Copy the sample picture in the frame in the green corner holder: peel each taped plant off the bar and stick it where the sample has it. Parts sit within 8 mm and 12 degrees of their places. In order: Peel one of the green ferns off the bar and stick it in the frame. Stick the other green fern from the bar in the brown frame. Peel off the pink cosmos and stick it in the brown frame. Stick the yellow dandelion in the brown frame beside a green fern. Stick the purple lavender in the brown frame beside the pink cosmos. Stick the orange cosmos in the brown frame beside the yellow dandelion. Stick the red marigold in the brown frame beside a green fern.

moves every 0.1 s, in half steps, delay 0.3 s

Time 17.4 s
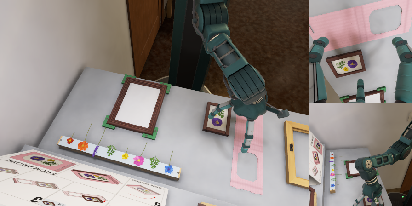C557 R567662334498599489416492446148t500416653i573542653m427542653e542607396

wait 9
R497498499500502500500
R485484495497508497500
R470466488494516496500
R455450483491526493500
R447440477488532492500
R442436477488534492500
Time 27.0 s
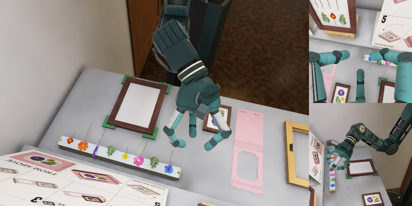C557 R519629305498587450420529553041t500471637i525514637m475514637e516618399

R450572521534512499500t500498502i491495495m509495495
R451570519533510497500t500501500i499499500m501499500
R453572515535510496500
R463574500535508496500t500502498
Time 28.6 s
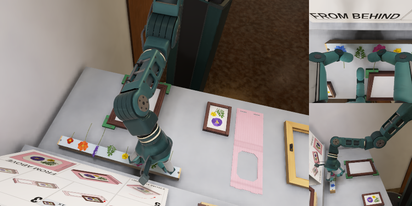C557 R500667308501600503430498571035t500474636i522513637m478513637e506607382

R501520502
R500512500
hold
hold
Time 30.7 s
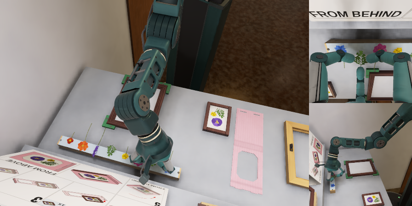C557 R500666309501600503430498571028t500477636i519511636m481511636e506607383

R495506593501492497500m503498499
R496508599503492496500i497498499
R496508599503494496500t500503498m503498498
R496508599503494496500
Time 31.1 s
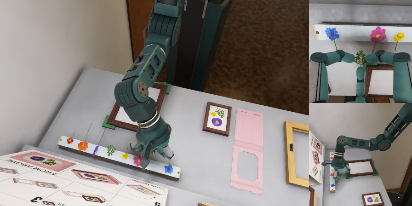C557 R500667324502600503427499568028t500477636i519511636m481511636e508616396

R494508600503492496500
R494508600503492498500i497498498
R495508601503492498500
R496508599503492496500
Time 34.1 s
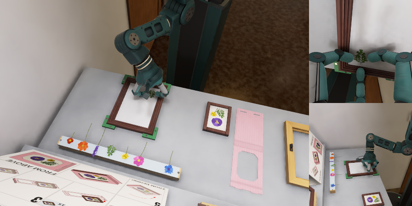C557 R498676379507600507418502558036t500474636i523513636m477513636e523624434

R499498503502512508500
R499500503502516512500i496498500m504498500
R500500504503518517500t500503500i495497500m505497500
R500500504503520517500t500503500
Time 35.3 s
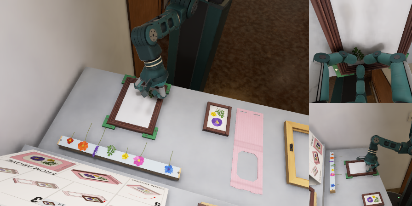C557 R497677380489599512437484576015t500483635i513508635m487508635e528624442

R499508503t500498502
hold
Rt500498503
Rt500494503i503502500m497502500
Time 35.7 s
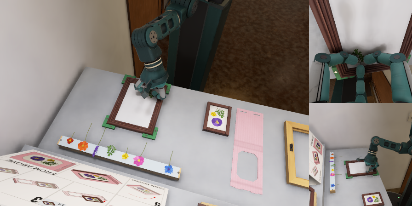C557 R497678380489599510437485576017t500484635i515509636m485509636e528623443

Rt500486504i508504500m493504500
R497508504t500484504m493504500
R497506504t500484504
R499506503t500486504m496503501
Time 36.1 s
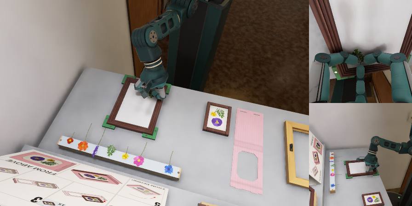C557 R497678380489599510437485576020t500484635i516509636m484509636e528623443

R501498502m496502501
R503486501t500490505
R503468494t500494504m499500501
R499450482t500502500m501500500
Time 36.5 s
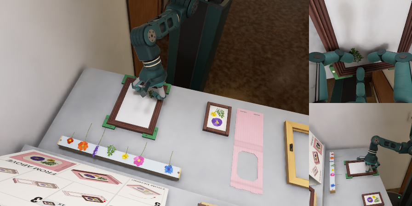C557 R496677381490599510437485577037t500471636i522513636m478513636e528623443

R485454460499498498500t500508498
R472468438498498497500
R462486420499498494500t500505498
R457496412499496494500
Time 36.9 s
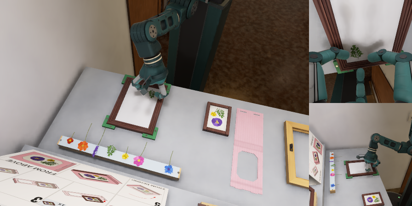C557 R495669377489599510437485576039t500469638i522513636m477513637e525624438

R455498413497496495500
R455498413495496496500t500501500
R456500414495496496500
R456500414495496496500
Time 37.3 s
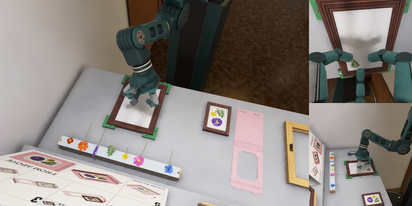C557 R486667359493599509434489575036t500474636i522513636m477513637e513623420

R455498413495496496500
R455498413495498496500
R455500413495498496500
R457500416494496494500
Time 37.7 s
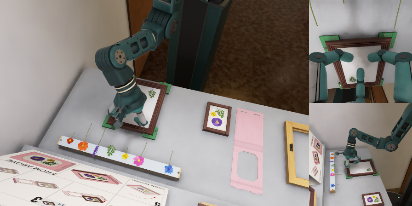C557 R477667340497600507432493573036t500474637i522513636m477513637e502617403

R464498428
R471498445496498497500
R485500469
hold
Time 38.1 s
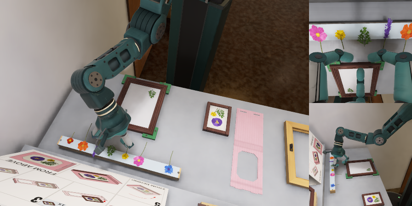C557 R468667322500600504430497572036t500474637i522513636m477513637e491606387

hold
hold
R501508502
R500518500
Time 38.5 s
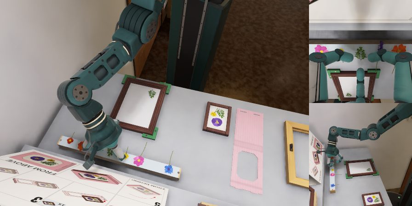C557 R466667318501600503430498571036t500474637i522513636m477513637e489602383

R500522500
R499520503
R499520503
R499520503
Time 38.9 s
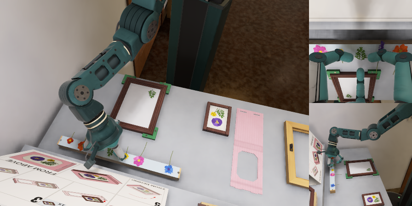C557 R466670318501600503430498571036t500474637i522513636m477513637e489602383

R500510500
hold
hold
Rt500504501i496498501m504497500
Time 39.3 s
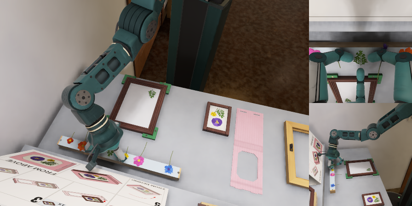C557 R466673318501600503430499571035t500475636i522513636m477513637e488601383

hold
Rm504498500
Rt500500499i499499499m502499498
Rt500501498i498499498m504498497
hold
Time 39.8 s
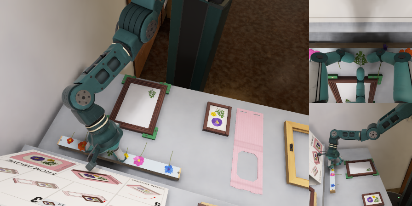C557 R466673318501600503430499571028t500478636i519511636m480512637e488601383

R501500502t500503499i497498499m504497498
R501492502
R501484502
R500480500t500502500i498499499m503498499
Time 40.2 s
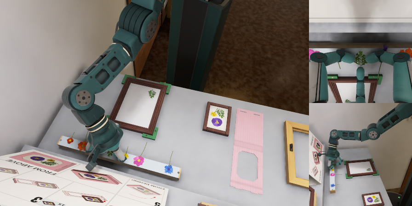C557 R466673318501600503430499571028t500477635i519511635m480511636e489601383

R500478500
R500480500t500502499
R501486502
hold
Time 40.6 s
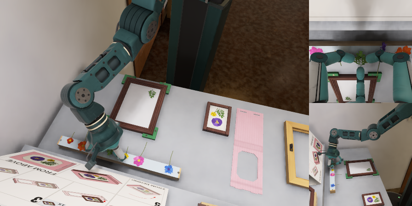C557 R466669318501600503430498571028t500477636i519511636m481511636e489602384

R500498500
hold
hold
R507502524502502499500
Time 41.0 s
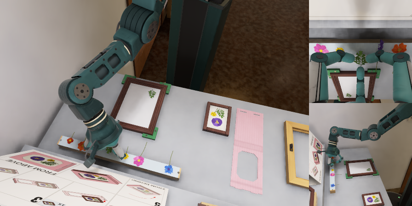C557 R466667319501600503430498571028t500477636i519511636m481511637e489603384

R511504549503504501500
R516506574501506502500
R521506587501508502500i497498499m503497498
R524508595504508503500t500503498i497498498m504497497
R524508595504508503500i497498498m504497497
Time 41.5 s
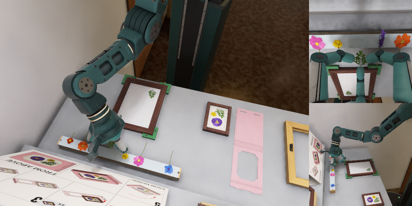C557 R469668330500600504432497574028t500477636i519511636m481511637e493610393

R523508593504508503500i497498498m504497497
R523508593505508502500
R523508593504508500500
R523508593503508501500
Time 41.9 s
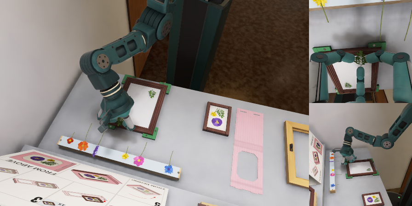C557 R474669351498600506437495578028t500477636i519511636m481511636e503620410

R523508593504508503500
R523508590505506502500
R521512582505506502500
R516518569504506503500
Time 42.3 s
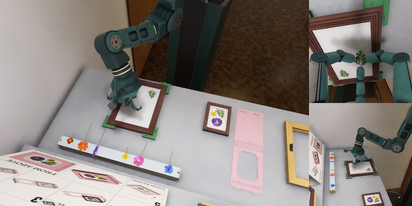C557 R478670369498600507442493581028t500477636i519511636m481511636e514624425

R509524541i498498498m503497498
R503526514t500502499i498498499m502498499
R500524500i498498499m502498499
R499518498i498498499m502498499
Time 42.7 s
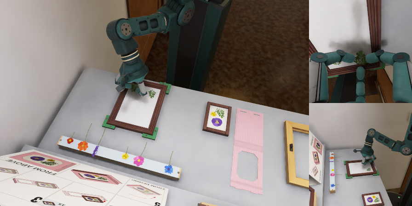C557 R482674383497600509445491583028t500477636i519511636m481511636e524624434

Ri498498499m502498499
R500502500i498498499m502498499
Ri498498499m502498498
hold
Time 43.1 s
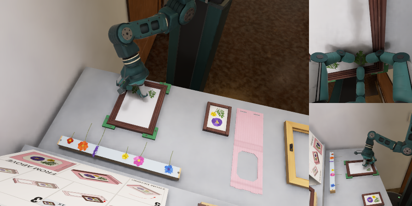C557 R482678383497599510444490583028t500477636i519511636m481511637e524624435

Ri499498499m502498499
Rt500501500i500499500m501499500
Rt500499500i501500500m499500500
Rt500498500i501501500m499501500
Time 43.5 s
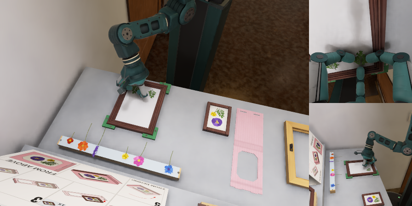C557 R482678383497599510444490583028t500477636i519511636m481511636e524624434

Rt500497500i502501500m498501500
Rt500497500i503502500m497502500
Rt500497500
hold
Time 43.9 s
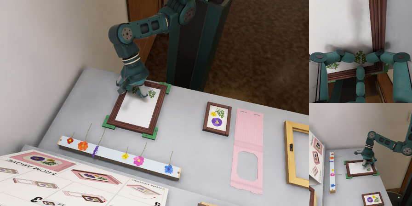C557 R482678383497599510444490583031t500476636i520512637m479512637e524624434

Rt500498501
R500496500
R500492500
R500494500
Rt500501500
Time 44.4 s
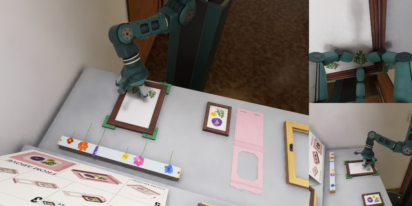C557 R482678383497599510444490583036t500473636i522513637m477513636e524624434

hold
hold
R500500500498500497500t500506500i496497500m505497500
R501498502496498493500t500511500m509495500
R500498504495494491500t500504500i496497500m504497500
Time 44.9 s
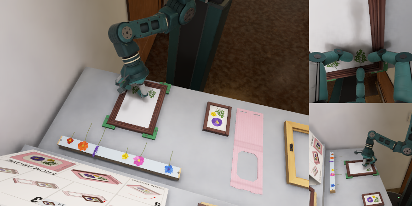C557 R482677383497599510444490583036t500473637i522513637m477513636e524624434

R500498504496492489500t500503500i495497500m505497500
R501498502496492489500t500502500
R501498502496492489500i496498500
R502498503495494487500t500500499i498499499m502499499
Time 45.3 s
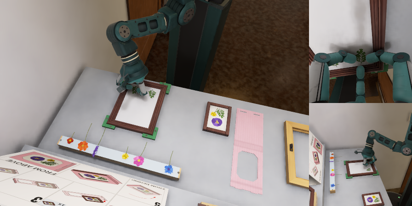C557 R482676384503600507441497581023t500481637i517510637m484509637e523624433

R502498503495494487500t500502498i495497497m505497497
R502500503497494490500t500501499i499499499m501499499
R501502502496494493500t500503499i497498498m503498498
R500506500t500500501i502501501m498501501
